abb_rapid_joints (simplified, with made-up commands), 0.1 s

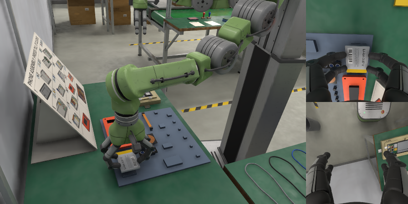R joints 6 -23 95 46 106 163 10, 472 -239 213, 0 0 -100, 0 100 0, 126, tips 18 -74 147, 18 74 147, -18 74 147, -18 -74 147. L joints 29 31 14 49 141 116 -54, 553 462 25, 0 0 -100, 97 24 0, 46, tips 18 32 131, 18 -31 131, -18 -31 131, -18 31 131. Torso joints 747. Camera 558 938 537, -12 -83 -54, -99 12 5
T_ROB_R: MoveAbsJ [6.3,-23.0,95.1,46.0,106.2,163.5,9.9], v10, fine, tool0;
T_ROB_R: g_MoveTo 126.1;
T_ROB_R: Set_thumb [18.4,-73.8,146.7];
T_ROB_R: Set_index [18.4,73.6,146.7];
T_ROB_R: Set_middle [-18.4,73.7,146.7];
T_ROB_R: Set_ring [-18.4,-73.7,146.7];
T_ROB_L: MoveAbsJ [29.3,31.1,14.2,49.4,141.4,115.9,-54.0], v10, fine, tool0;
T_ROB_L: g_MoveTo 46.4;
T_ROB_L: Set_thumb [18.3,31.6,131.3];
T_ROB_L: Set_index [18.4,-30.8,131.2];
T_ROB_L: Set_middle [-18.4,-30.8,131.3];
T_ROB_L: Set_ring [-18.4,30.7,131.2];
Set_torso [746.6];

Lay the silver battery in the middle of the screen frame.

T_ROB_R: MoveAbsJ [6.4,-23.1,95.0,46.0,106.2,163.5,9.8], v10, fine, tool0;
T_ROB_L: MoveAbsJ [25.4,23.2,20.4,56.2,136.2,124.3,-55.5], v400, fine, tool0;
T_ROB_L: g_MoveTo 31.3;
T_ROB_L: Set_thumb [18.3,26.9,129.6];
T_ROB_L: Set_index [18.4,-22.8,128.3];
T_ROB_L: Set_middle [-18.4,-22.9,128.3];
T_ROB_L: Set_ring [-18.4,22.6,128.2];
